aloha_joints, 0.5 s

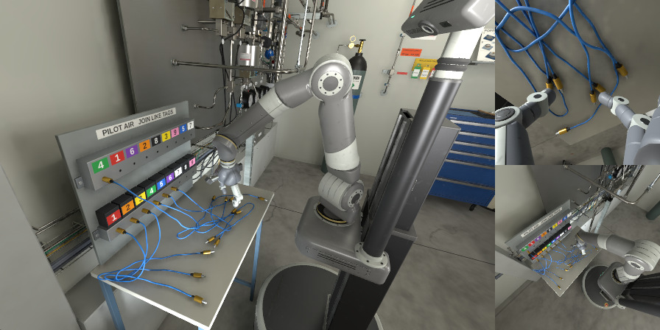R joints -54 16 -46 123 -11 53 23, 480 42 794, 2 -17 -99, 87 -49 10, 70, tips 0 -48 175, 30 125 157, 0 45 177, -30 124 157. Torso joints 561. Camera 97 750 1353, 36 -82 -45, -90 -43 6
[-0.940, 0.285, -0.807, 2.154, -0.198, 0.922, 0.394, 0.46, 0.000, -0.048, 0.175, 0.030, 0.125, 0.157, 0.000, 0.045, 0.177, -0.030, 0.124, 0.157, 0.561]

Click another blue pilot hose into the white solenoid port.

[-0.945, 0.292, -0.808, 2.174, -0.192, 0.876, 0.420, 0.46, 0.000, -0.047, 0.174, 0.030, 0.125, 0.157, 0.000, 0.045, 0.177, -0.030, 0.125, 0.157, 0.561]
